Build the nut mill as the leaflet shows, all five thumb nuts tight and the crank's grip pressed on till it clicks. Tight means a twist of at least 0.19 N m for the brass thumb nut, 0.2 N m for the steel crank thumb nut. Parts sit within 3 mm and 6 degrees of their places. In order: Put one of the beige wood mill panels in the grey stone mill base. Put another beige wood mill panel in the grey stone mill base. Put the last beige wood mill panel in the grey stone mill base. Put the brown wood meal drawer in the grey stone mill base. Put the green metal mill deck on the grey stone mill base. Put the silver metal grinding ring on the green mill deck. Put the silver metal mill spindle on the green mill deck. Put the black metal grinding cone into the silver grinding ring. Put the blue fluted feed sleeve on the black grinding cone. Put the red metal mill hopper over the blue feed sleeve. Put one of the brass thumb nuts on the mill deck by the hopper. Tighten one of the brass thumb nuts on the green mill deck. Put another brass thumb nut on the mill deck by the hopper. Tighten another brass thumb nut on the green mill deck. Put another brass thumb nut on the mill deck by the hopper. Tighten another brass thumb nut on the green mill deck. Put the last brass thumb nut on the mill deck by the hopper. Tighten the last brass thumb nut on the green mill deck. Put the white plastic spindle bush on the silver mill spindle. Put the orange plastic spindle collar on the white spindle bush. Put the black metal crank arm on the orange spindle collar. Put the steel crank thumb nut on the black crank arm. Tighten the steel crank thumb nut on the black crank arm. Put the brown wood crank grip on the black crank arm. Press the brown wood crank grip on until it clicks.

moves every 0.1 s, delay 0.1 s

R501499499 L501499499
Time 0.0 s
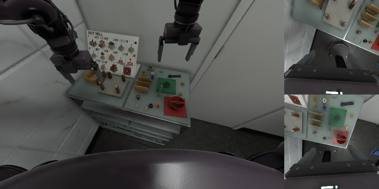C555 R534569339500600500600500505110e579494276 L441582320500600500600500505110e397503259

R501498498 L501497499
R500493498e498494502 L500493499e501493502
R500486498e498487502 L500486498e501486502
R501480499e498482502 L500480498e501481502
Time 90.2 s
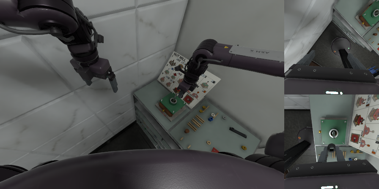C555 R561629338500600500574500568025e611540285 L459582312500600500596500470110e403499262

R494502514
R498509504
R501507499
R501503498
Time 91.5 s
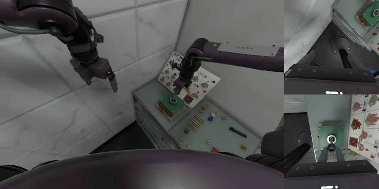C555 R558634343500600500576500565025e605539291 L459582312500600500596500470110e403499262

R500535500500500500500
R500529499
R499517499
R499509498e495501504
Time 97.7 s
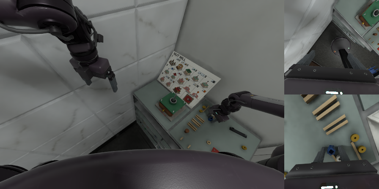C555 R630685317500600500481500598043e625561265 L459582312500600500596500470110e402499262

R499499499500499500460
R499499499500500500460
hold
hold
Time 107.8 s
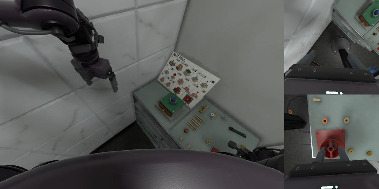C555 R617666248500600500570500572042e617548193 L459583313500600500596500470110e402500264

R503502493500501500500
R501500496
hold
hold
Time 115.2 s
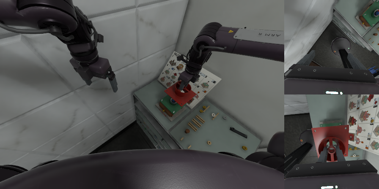C555 R560618341501600500579500561026e607530285 L459582312500600500596500470110e403499262

R498507501
R500503498
R500500499
hold
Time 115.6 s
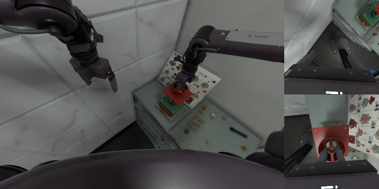C555 R558621343500600500579500561026e604531289 L459582312500600500596500470110e402499262

hold
hold
hold
hold
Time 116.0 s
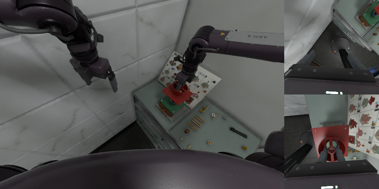C555 R558622344500600500579500561026e604531289 L459582312500600500596500470110e403499262

hold
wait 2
R500498498
hold
hold
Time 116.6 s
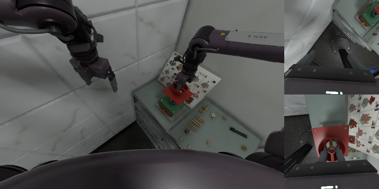C555 R558621343500600500579500561026e604531289 L459582312500600500596500470110e402499262

hold
R500508498499501500500
R500520498498501500500
R500531498
R500537499
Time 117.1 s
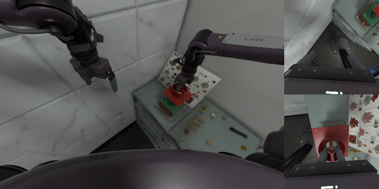C555 R559626343500600498580501561026e604533290 L459582312500600500596500470110e402499262

R500539499e493515510
R500535498
R499523498
R499513498
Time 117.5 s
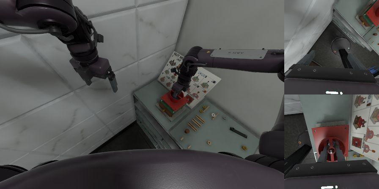C555 R559643343500600498580501561026e602540293 L459582312500600500596500470110e402499262

R499506499
R500504498
R500501498
hold
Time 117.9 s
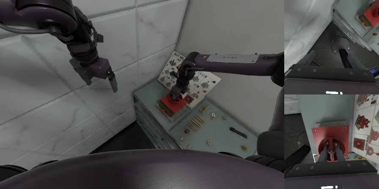C555 R559648343500600498579501561026e601543295 L459582312500600500596500470110e402499262

hold
R499502499
R498506499
R498507499
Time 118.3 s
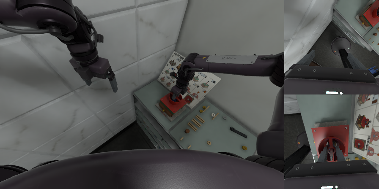C555 R558650343500600498580501561026e601543295 L459582312500600500596500470110e402499262

R499505499500500500510
R499502499500500500509
R499500499
hold
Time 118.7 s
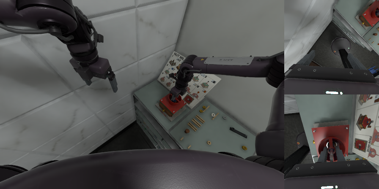C555 R558652344501600498579501561026e600545296 L459582312500600500596500470110e402499262

hold
hold
hold
hold
R500487498
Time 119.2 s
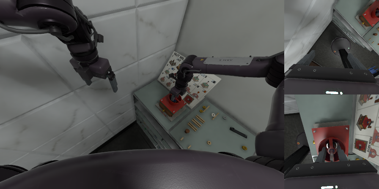C555 R558652344501600498579501561035e600545296 L459582312500600500596500470110e403499262

R500473498
R499460499e503480494
R501454498e502477493
R504461495500497500500
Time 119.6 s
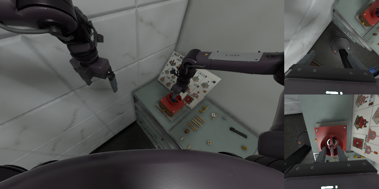C555 R558642343500600498579501561035e602540294 L459582312500600500596500470110e402499262

R510477490500494500503
R522500483500488500500
R534519477500482500500
R542531476500479500500
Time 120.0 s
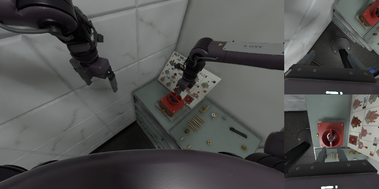C555 R564632340500600499573500568038e608535287 L459582312500600500596500470110e403499262

R545535478500477500500e525523476
R545537482500476500500e522529477
R546538487500476500500e519528477
R546539493501476500500e512525484
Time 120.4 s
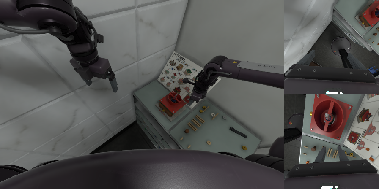C555 R582647331500600499546501589038e619545276 L459582312500600500596500470110e402499263

R546539499501477500500e507519492
R545538504501478500500e499516501
R543537507501479500500e496518508
R537532508501482500500
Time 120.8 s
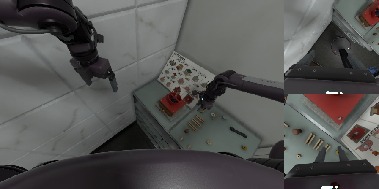C555 R603665330500600499512501599038e622554272 L459582312500600500596500470110e402499263

R529525508501485500500
R519516506501489500500
R511510503501493500500
R505504501
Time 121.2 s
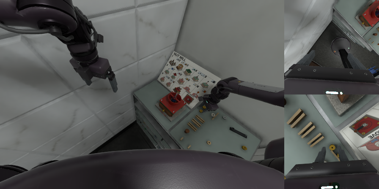C555 R616677334499600500489500599038e619559275 L459582312500600500596500470110e402499262

R501501500
hold
hold
R499498499
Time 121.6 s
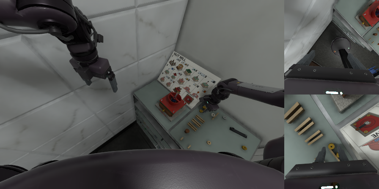C555 R618679334499600500487500599038e619560276 L459582312500600500596500470110e402499263

hold
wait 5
R499508499
R499516498
R499517498
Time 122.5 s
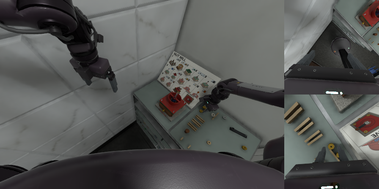C555 R618680335500600500487500599038e618561277 L459582312500600500596500470110e402499263

R499512499
R499506499
hold
hold
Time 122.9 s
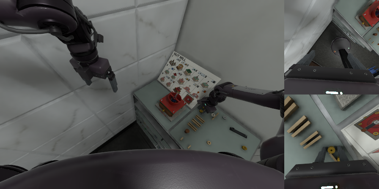C555 R618686334500600500487500599038e616564279 L459582312500600500596500470110e402499262

R499498498500500499461
hold
R499499499500500500500
hold
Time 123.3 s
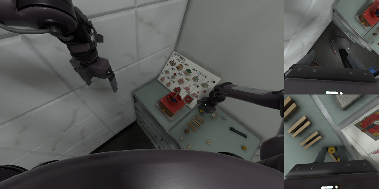C555 R618686334500600500487500599038e616564279 L459582312500600500596500470110e402499263

hold
hold
hold
hold
R499488499
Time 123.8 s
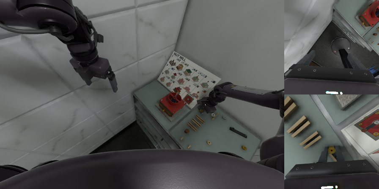C555 R618686334500600500487500599023e616564279 L459582312500600500596500470110e402499263

R498476498500497500500
R491466494500487500500
R482463489500475500500
R475468487500464500500
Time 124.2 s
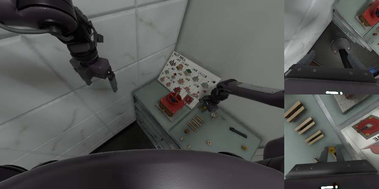C555 R617677333500600500478500598023e620559275 L459582312500600500596500470110e402499262

R470476487499457500500
R469481489499455500500e502498495
R470482493500455500500
R471482498500455500500
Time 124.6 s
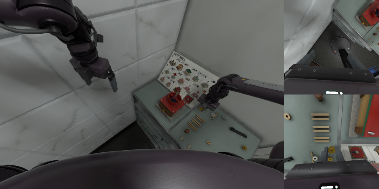C555 R605666329500600500426500567023e623554270 L459582312500600500596500470110e402499263

R472482504500454500500
R472484507500454500500
R472484510500455500500
R473484515500455500500
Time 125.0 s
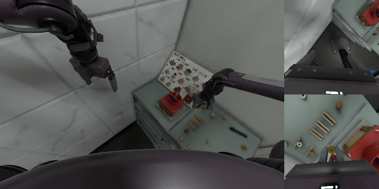C555 R593658330500600500400500504023e622552272 L459581312500600500596500470110e402499263

R475486517500455500500e484489524
R478492519500460500500e481490526
R481499518500467501500e481494524
R489505511500480500500
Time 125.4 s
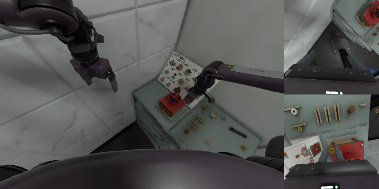C555 R582654337500600500418500442023e615549281 L459582312500600500596500470110e402500263

R496508504501492500500
R499506498
R500502498
hold
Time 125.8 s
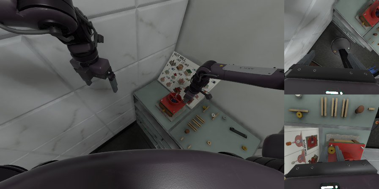C555 R579657340500600500431500428023e612549285 L459582312500600500596500470110e402499262

hold
hold
hold
R500503498
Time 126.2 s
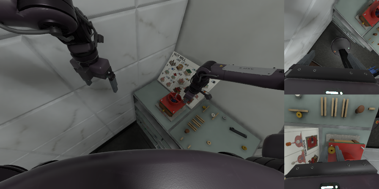C555 R579657341500600500431500428023e612549285 L459582312500600500596500470110e402499263

R500506498
R500506499
R500504499
hold
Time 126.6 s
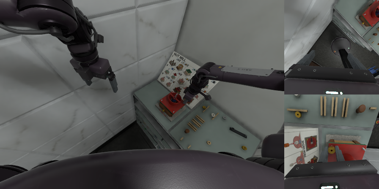C555 R580659341500600500430500428023e612550286 L459582312500600500596500470110e402499263

R499500499
hold
hold
R499504499
R499508499500504500500
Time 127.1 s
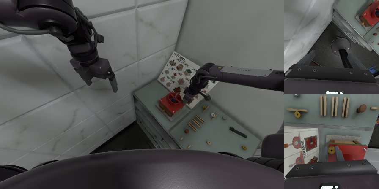C555 R580660341500600500430500428023e612550286 L459582312500600500596500470110e402500263

R499505499500523500500
R498501499500543500500
R499501499500552500500
R499501499500555500500
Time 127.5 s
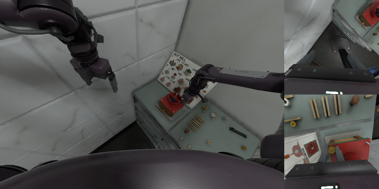C555 R580662341500600500411500455023e612553286 L459582312500600500596500470110e402500263

R499501499500555500500e499506502
R499501499500555500500
R499501499500555500500
R499501499500555500500
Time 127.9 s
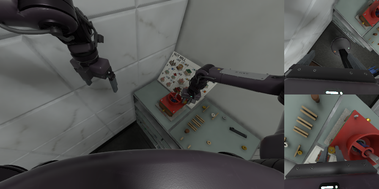C555 R580662341500600500406500534023e613556285 L459582312500600500596500470110e402500263

R499501499500555500500
R499501499500555500500
R499501499500555500500
R499501499500555500500e499506500
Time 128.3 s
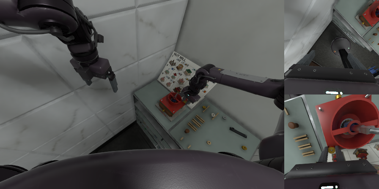C555 R579662341500600500462500592023e614560284 L459582312500600500596500470110e402499263

R499501499500555500500
R499501499500555500500
R499501499500555500500
R499500499500555500500e499505500
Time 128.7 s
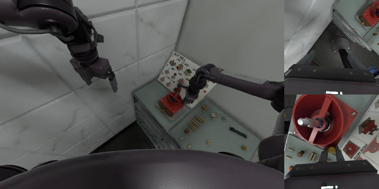C555 R579662341500600500542500591023e614563283 L459582312500600500596500470110e402499263

R499500498500555500500
R499500498500555500500
R499500498500555500500
R499500498500555500500
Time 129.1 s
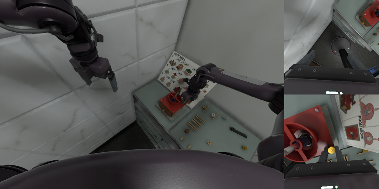C555 R579662341500600500595500531023e614565282 L459582312500600500596500470110e402499262

R499500498500555500500e498504501
R499500498500551500510
R499500498500531500500
R499500498500511500500
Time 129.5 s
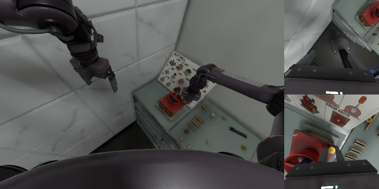C555 R580662341500600500588500453023e614567281 L459582312500600500596500470110e402499262

hold
hold
R499499499
R499499499500496500500
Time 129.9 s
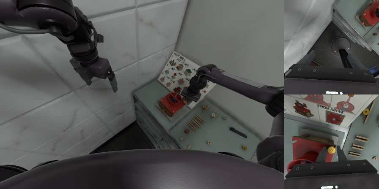C555 R580662341500600500583500444033e614568281 L459582312500600500596500470110e402499262

R499499499500476500500
R499498499500454500500
R499498499500444500500
R499498498500443500500e499493503
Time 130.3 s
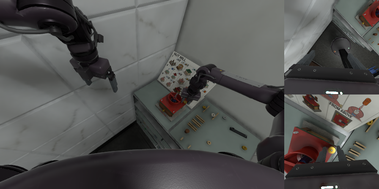C555 R579662341500600499597500477033e614567281 L459582312500600500596500470110e402499262

R499498498500442500500
R500498498500442500500
R499499499500443500500e498491504
R499499499500442500500
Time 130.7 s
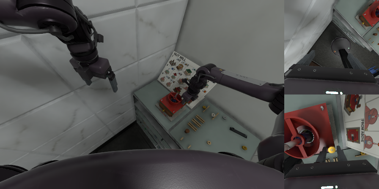C555 R579662341500600500580500560033e614564282 L459582312500600500596500470110e402499262

R499499499500442500500
R500499499500443500500
R499499498500442500500
R499499499500442500500e497492504
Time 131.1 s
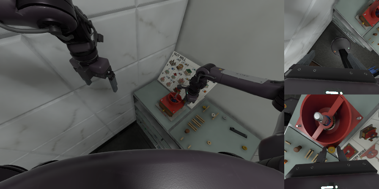C555 R580662341500600500505500600033e614561283 L459582312500600500596500470110e402499262

R499499499500443500500
R499498499500443500500
R499499499500442500500e496492505
R500499499500442500500
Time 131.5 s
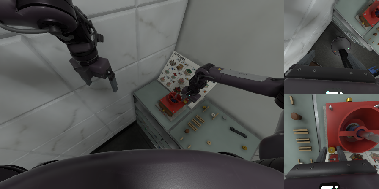C555 R579662341500600500427500568033e613558284 L459582312500600500596500470110e402499262

R500499499500442500500
R499499498500442500500
R499499499500443501500e495490506
R499499499500443501500
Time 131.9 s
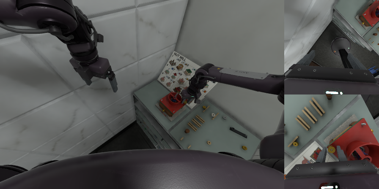C555 R580662341501600500401501486033e612554286 L459582312500600500596500470110e402499262

R499499499500442500500
R499499498500442500500e498498503
R500498499500442500500e500503501
R500499499500443500500
